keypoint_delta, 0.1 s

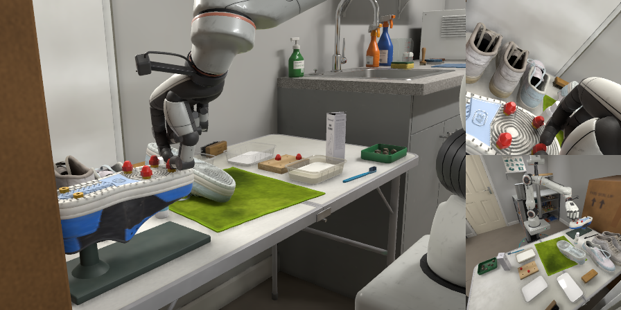R -111 214 780, -6 99 11, -49 -13 86, 2, tips 25 49 155, 26 81 157, 9 64 90, -15 61 80, -32 59 72. Base. Camera 1072, -1 24 97, 100 3 0

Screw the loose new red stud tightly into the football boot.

R495501497503499506520500502t501508496i501491496m500500500r500500499l501500500 B500500500
